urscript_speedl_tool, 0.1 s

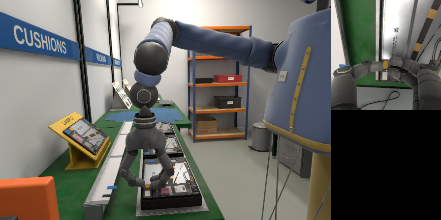R -60 324 555, 0 100 -1, 100 1 8, 13, tips 0 -19 159, 15 17 160, -15 17 160. Base. Camera 1163, -1 18 98, 100 3 0

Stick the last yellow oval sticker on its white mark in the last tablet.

speedl(in_tool([0.001, 0.001, -0.021, 0.00, 0.00, 0.00]), a=5)
rq_move(229)
set_thumb([0.000, 0.000, 0.000])
set_index([0.000, 0.000, 0.000])
set_middle([0.000, 0.000, 0.000])
set_base([0.000, 0.000, 0.00])
